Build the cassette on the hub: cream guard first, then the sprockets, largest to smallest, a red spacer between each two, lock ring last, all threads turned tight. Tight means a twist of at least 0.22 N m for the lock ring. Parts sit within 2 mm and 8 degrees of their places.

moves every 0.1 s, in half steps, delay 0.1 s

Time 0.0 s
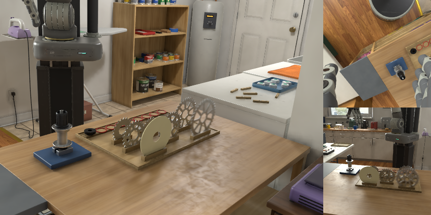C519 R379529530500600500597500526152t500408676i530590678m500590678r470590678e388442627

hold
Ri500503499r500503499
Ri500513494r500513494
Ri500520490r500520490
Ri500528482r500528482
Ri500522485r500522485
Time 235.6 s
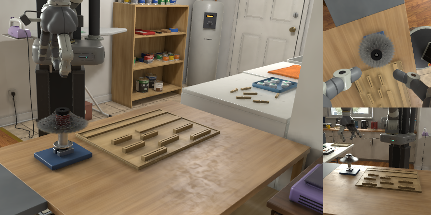C519 R430558496500600500454500589060t500458667i530622660m500541669r470622660e441462591

hold
hold
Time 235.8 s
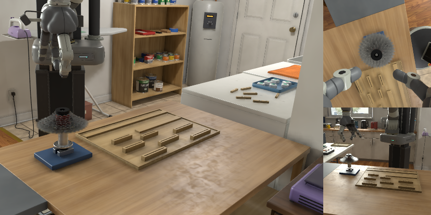C519 R430558496500600500454500589060t500458667i530622660m500541669r470622660e441462591

hold
hold
Ri500503497
hold
hold
Ri500503497
hold
hold
Ri500503497
hold
Ri500503497
Ri500503497
hold
hold
hold
Ri500506495
hold
hold
Ri500505496
Ri500505496
Ri500505496
Ri500504496
done
